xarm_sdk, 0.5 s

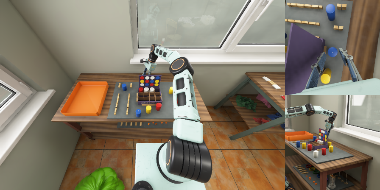R 681 112 120, -12 29 -95, 92 39 0, 55. Base. Head 0 52. Camera -5 135 736, 62 0 -78, 0 -100 0
arm.set_servo_cartesian([681.4, 111.9, 119.8, 180.0, -18.1, 113.3])
arm.set_gripper_position(337)
base.move(0.0, 0.0, 0.0)
head.move(0.0, 51.6)

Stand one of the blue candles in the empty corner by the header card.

arm.set_servo_cartesian([682.4, 108.8, 92.8, 179.9, -18.1, 113.2])
